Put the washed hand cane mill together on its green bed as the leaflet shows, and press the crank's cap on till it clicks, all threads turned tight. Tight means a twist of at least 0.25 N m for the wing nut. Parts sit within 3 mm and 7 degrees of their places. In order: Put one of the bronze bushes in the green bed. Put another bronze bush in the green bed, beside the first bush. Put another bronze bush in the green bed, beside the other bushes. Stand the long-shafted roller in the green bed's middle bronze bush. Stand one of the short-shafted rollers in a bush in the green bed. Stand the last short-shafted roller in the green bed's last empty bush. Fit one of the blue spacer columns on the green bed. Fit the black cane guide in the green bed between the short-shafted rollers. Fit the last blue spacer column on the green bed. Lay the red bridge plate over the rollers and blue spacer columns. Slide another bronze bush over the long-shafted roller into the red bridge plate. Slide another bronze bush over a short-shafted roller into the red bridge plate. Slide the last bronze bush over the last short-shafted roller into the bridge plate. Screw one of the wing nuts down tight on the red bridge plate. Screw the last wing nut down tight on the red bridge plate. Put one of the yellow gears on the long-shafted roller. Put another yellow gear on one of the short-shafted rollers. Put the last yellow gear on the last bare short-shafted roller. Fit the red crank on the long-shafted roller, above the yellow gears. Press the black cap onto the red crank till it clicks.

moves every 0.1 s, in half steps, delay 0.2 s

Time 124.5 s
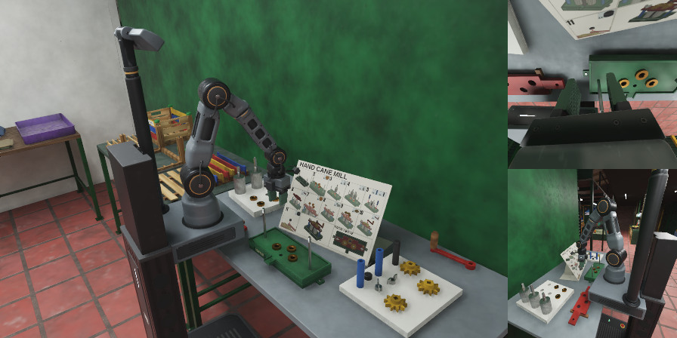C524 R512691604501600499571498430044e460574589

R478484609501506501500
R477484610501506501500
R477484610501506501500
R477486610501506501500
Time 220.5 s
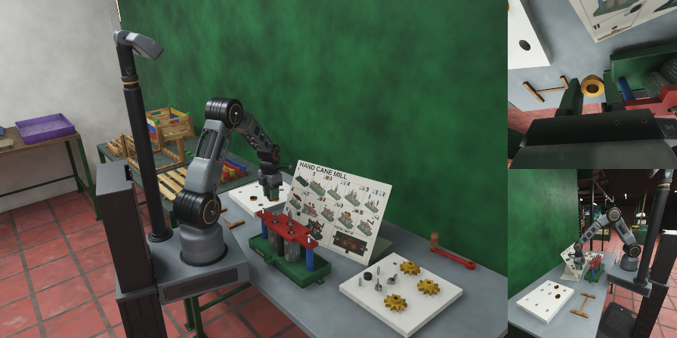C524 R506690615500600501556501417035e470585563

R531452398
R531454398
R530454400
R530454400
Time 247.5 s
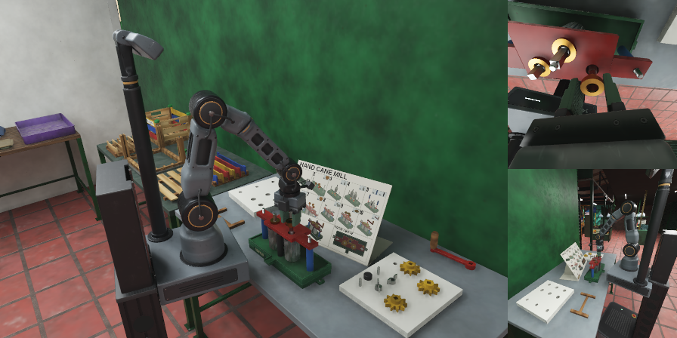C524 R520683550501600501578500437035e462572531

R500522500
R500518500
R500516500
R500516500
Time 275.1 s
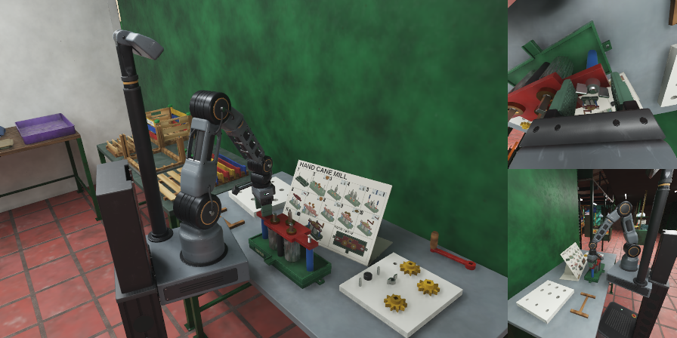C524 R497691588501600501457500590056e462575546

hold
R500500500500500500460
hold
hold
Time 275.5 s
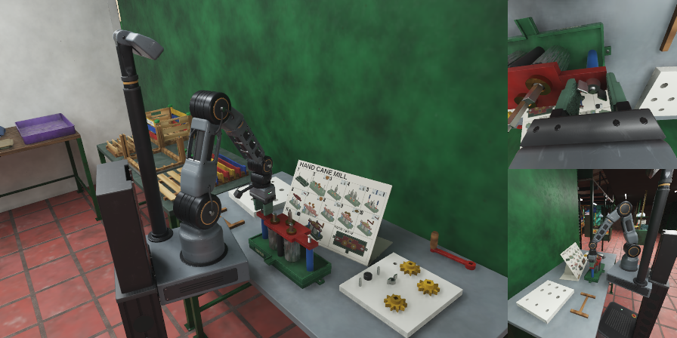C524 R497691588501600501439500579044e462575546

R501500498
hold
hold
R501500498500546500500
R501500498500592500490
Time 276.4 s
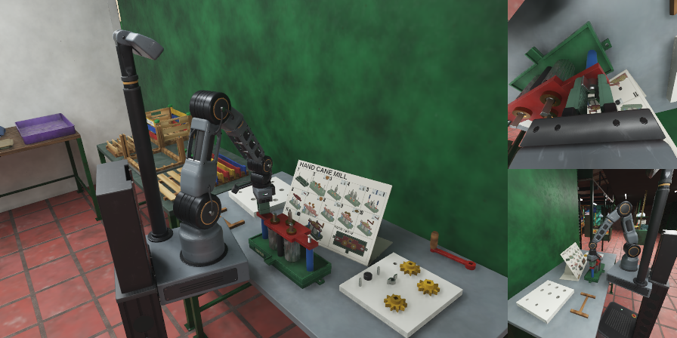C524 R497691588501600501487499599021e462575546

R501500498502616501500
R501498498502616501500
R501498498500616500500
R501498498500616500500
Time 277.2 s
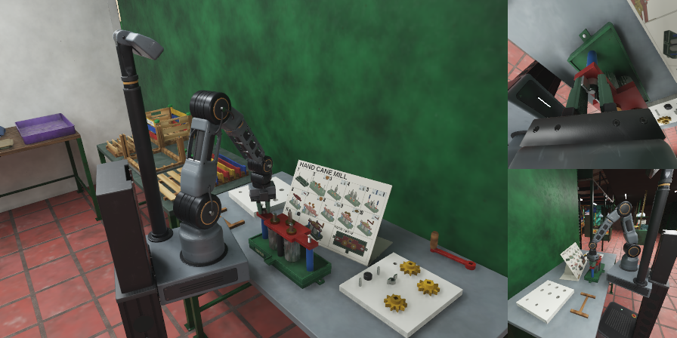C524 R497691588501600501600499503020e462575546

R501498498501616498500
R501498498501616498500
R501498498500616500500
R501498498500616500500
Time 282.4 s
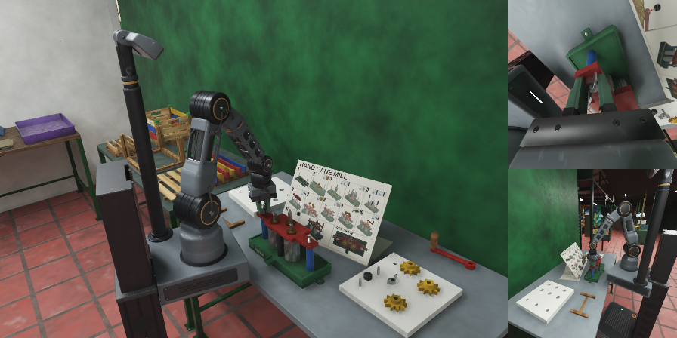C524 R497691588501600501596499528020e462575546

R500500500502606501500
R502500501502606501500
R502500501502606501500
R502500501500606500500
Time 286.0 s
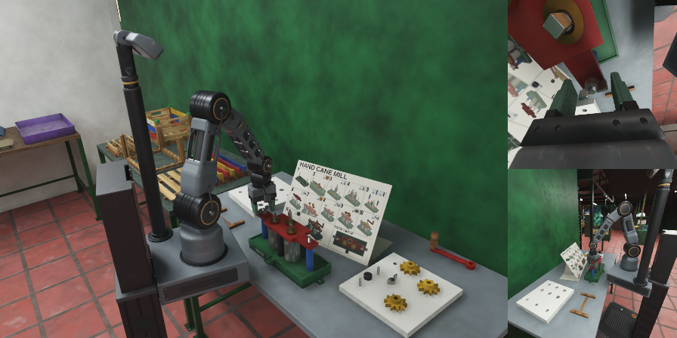C524 R497691588501600501411502455056e462575546

R500498500500388500500
R500498500499386502500
R501500498500386500500
R500502500498388499500
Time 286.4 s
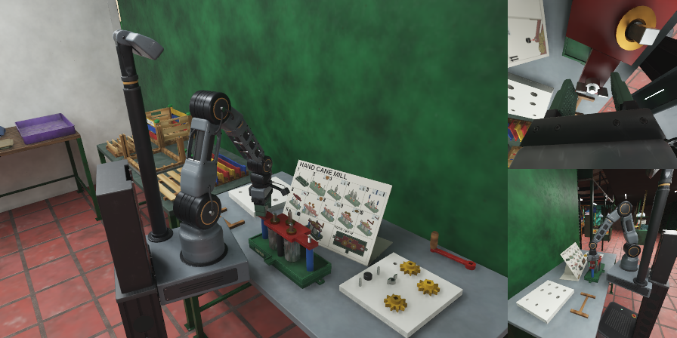C524 R497691588501600501473501404056e461575546

R500500500498388499500
R500500500500386500500
R500500500500386500500
R500500500498388499500
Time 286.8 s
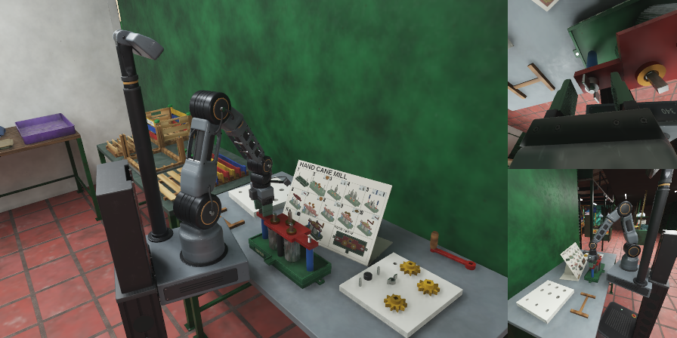C524 R497691588501600501552500415056e462575546

R500498500498388499500
R500500500500388500500
R501500498500386500500
R500500500498386499500
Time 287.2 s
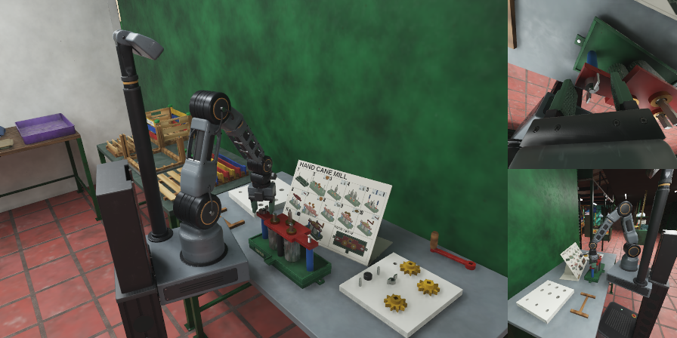C524 R497691588501600501598499481056e462575546

R500500500498388499500
R500500500500388500500
R500500500500386500500
R500500500498386499500
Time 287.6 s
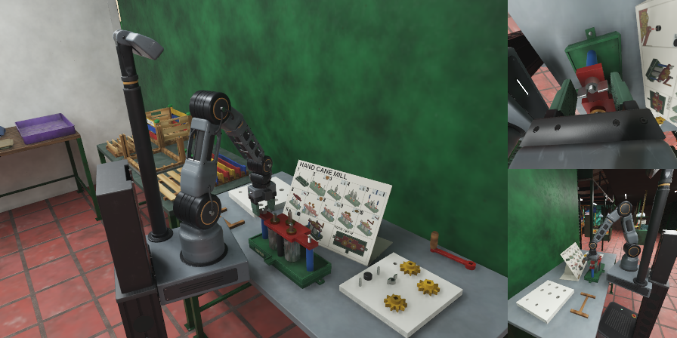C524 R497691588501600501581499559056e462575546

R500500500498388499500
R500500500500396500460
R501500498500432500460
R501500498500472500460
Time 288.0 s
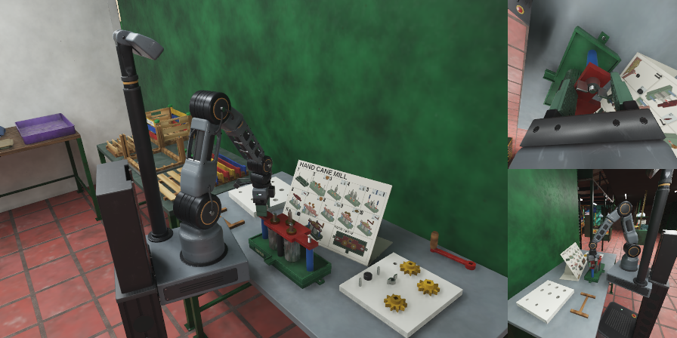C524 R497691588501600501511499599056e462575546

hold
R500500500500500500464
hold
hold
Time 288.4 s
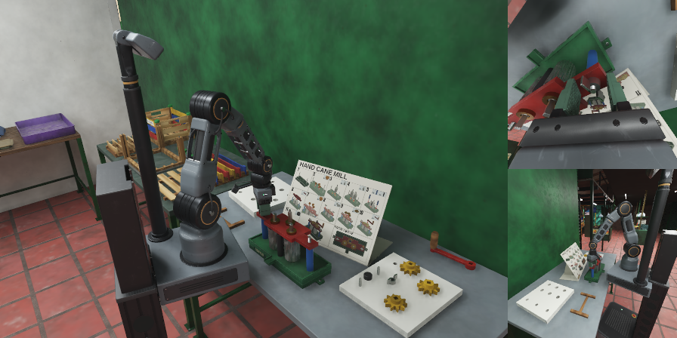C524 R497691588501600501480499598040e462575546

hold
hold
R499500497500546500500
R499500497500592500492
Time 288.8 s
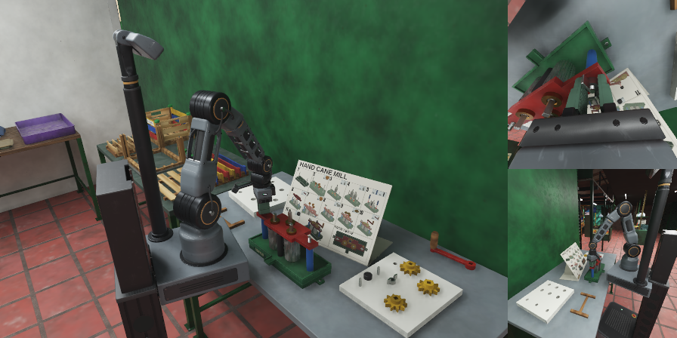C524 R497691588501600501481499598020e462575546

R499498497500614500500
R498498499502616501500
R498498499502616501500
R500498500502614501500
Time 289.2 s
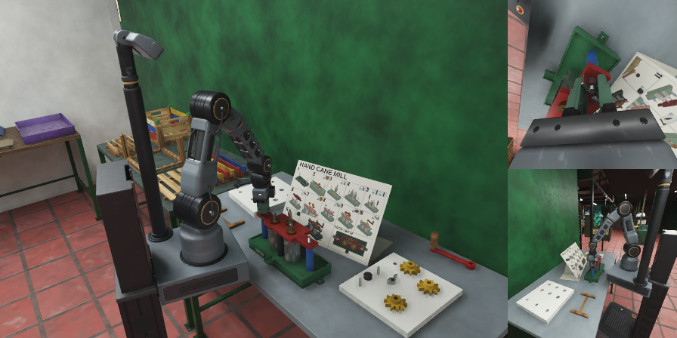C524 R497691588501600500532499595020e462575546

R500498500502614501500
R500498500502614501500
R500498500502614501500
R500498500500614500500
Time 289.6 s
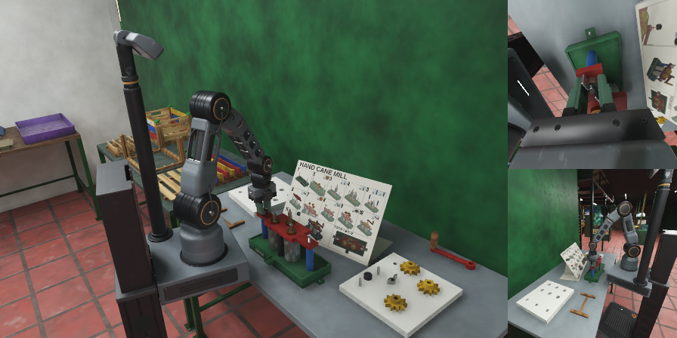C524 R497691588501600501592499540020e462575546

R500498500500614500500
R500498500500614500500
R502498501501614498500
R503498499501614498500
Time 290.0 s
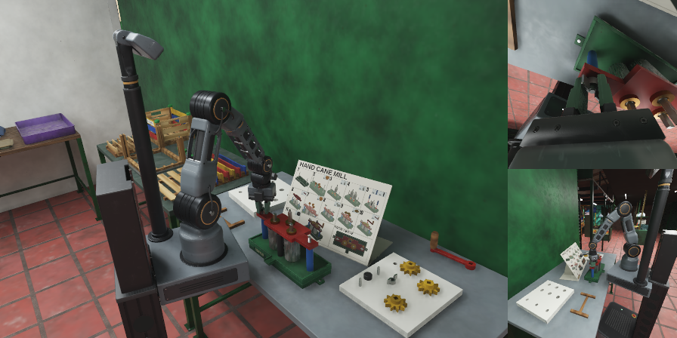C524 R497691588501600500591500459020e462575546

R503498499503614499500
R503498499503614499500
R503498499500614500500
R503498499500612500500
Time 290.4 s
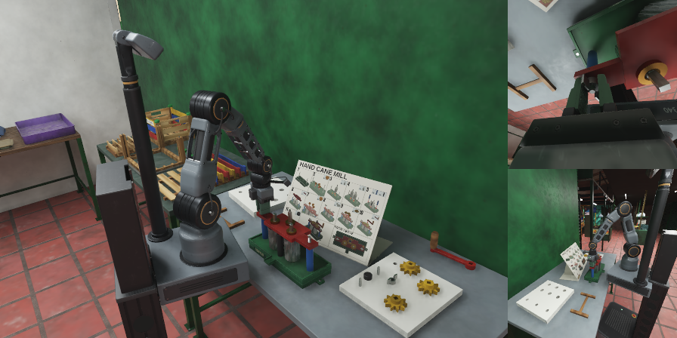C524 R497691588501600501531501405020e462575546

R501498498500596500500
R501498498500574500500
R501498498500544500500
hold
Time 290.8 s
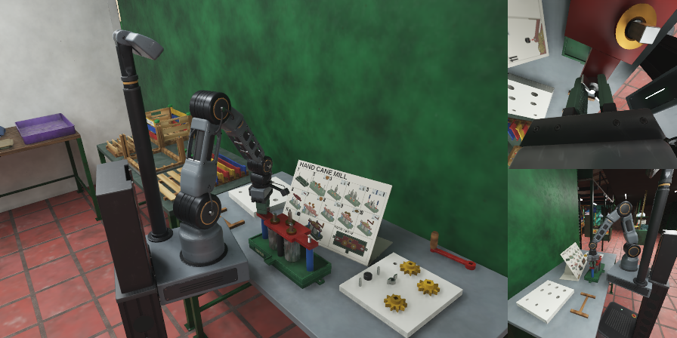C524 R497691588501600501456501410020e462575546

hold
hold
R501498498500504500514
hold
hold
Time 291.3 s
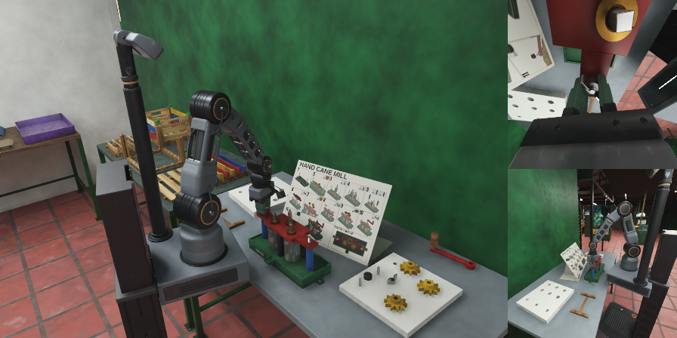C524 R497691588501600501441502420020e462575546

hold
hold
hold
R500496500
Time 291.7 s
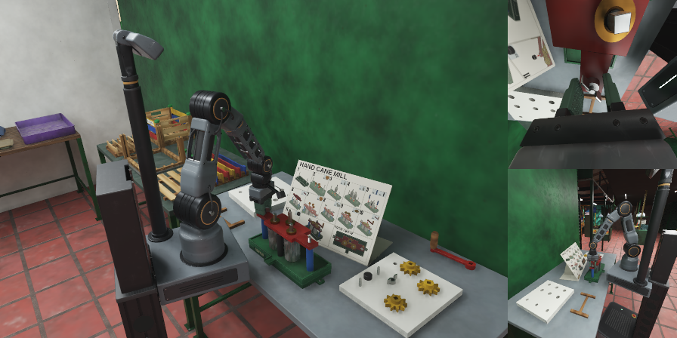C524 R497691588501600501439502420034e462575546

R501488498
R500478500
R500470500
R510460494500496500500
R528448479500490500500
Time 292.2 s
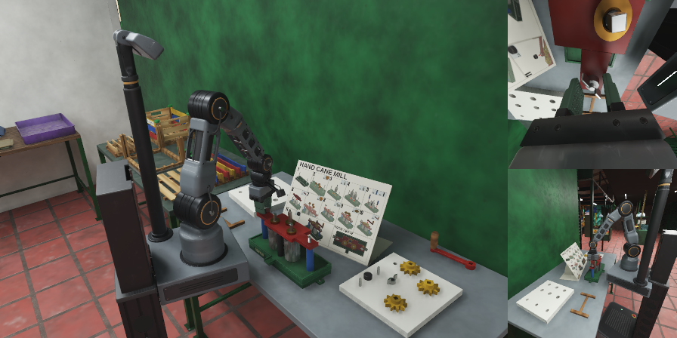C524 R497688588501600501439502421034e460574544

R551448465499482502500
R570458451499476502500
R583472442500470500500
R588482436498468499500
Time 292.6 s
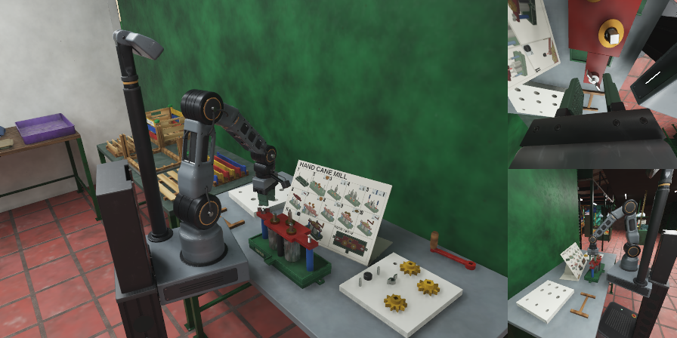C524 R502678584501600501445502417034e457572537

R588492436498468499500
R589504438498468499500
R587516437498470499500
R587530437498470499500
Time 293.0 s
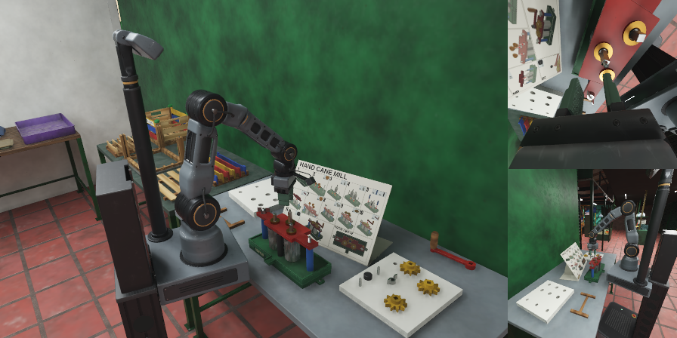C524 R520674571500600501464501407034e461573535

R586540439500470500500
R585544441500470500500
R584544440498470499500
R585544438498470499500
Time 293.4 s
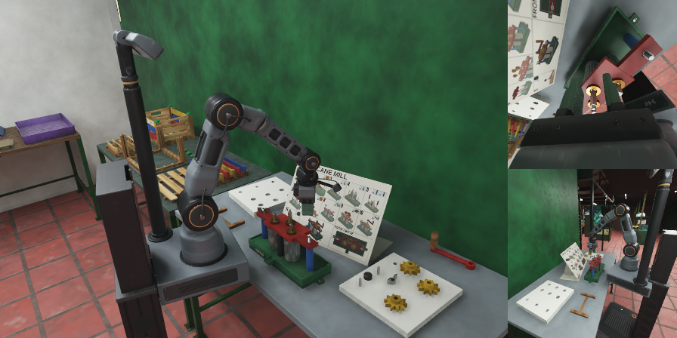C524 R538679558500600501486501401034e474577536

R586546439498470499503
R586546439499470497500
R585544441501470498500
R585544441500470500500
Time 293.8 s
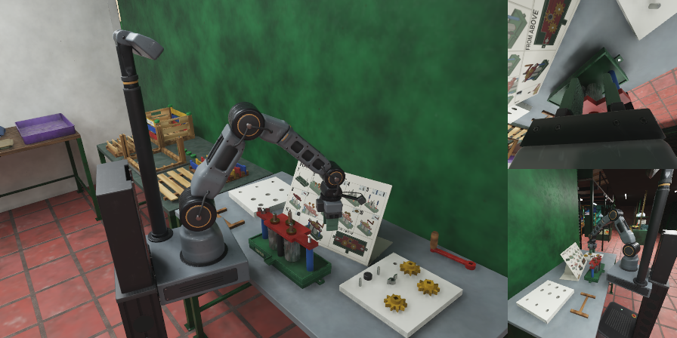C524 R556688545499600501507501400034e490585533

R586544439498470499500
R586546439498470499500
R586546439499470497500
R586546439501470498500
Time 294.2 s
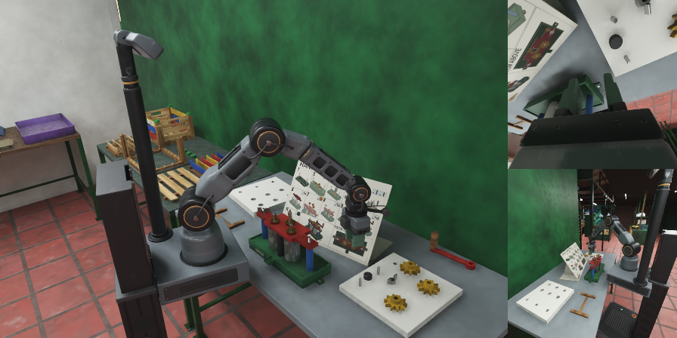C524 R574697532499600501528501404037e504598529

R582544443500470500500
R573544450498472499500
R553544464499480497500
R528542479
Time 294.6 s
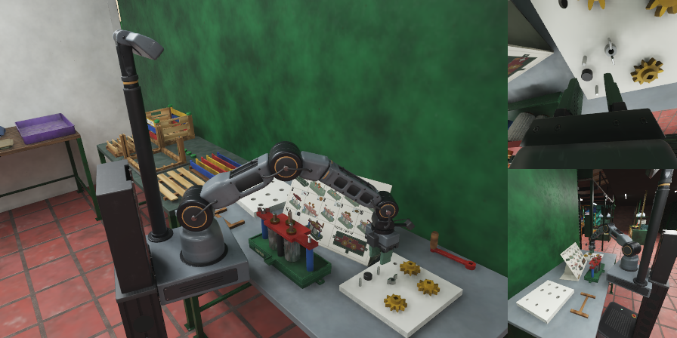C524 R591706519499600501548501412037e516616523

R512532491
hold
R502504501
hold
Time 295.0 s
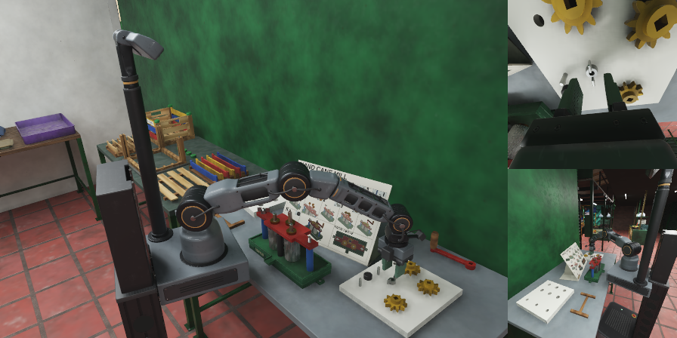C524 R598713514500600500556501417037e521629520

hold
hold
R499512502
R496524502
R496536502
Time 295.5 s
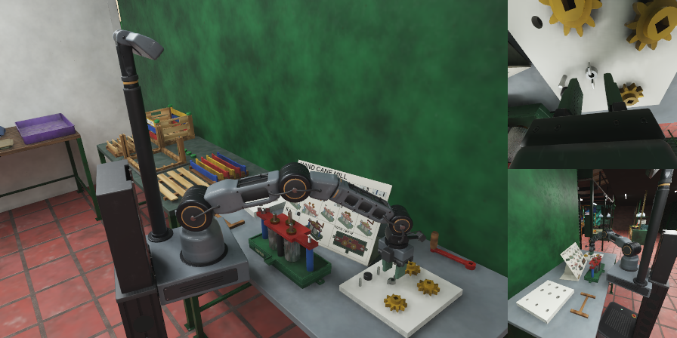C524 R598714514500600500556500417037e521629520

R497538501
R500534500
R500524500
R500512500
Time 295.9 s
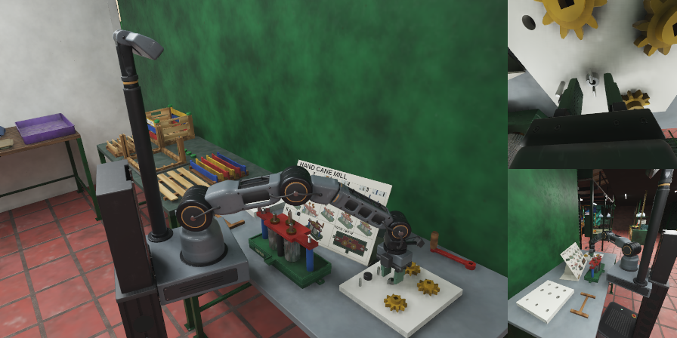C524 R598720514500600500556500417037e522633520

hold
hold
R500500500500502500477
hold
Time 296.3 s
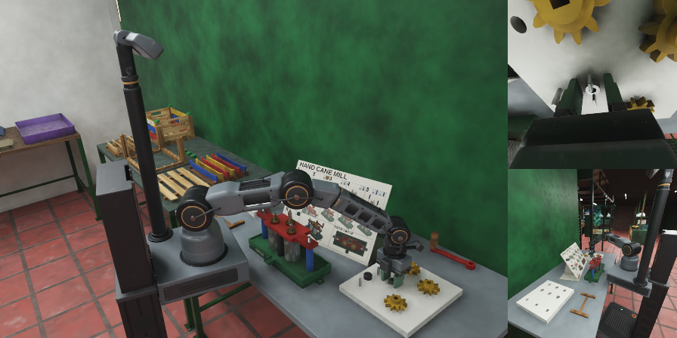C524 R598724514500600500556500417037e522635520

hold
hold
hold
hold
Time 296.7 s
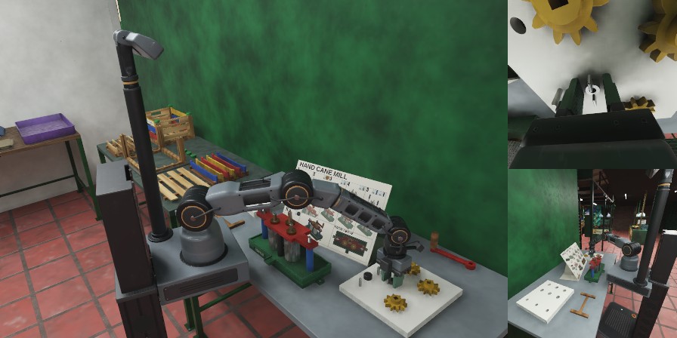C524 R598724514500600500555500416029e522635520

hold
hold
R500492500
R499480502
R496454502
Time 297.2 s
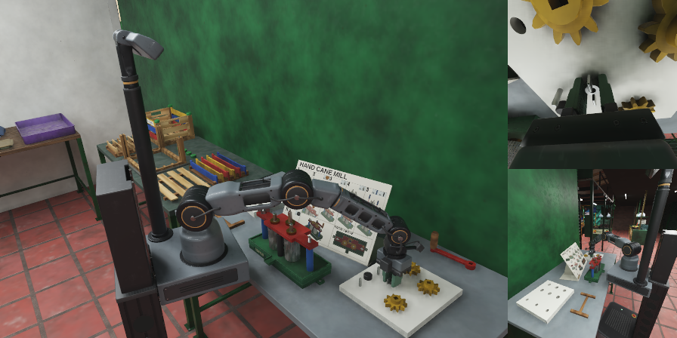C524 R598724514500600500555500417022e522635520

R489434503499496502500
R478430506500482500500
R463442511500464500500
R454456515500448500500
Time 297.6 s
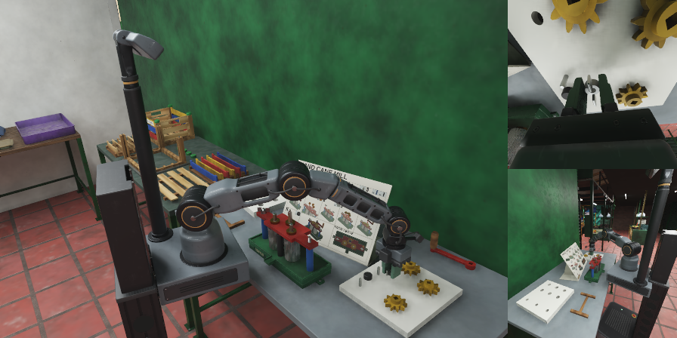C524 R596713515500600500557500418022e521628520

R447466516499438502500
R443472515501434503500
R439472518502432501500
R438470519502432501500
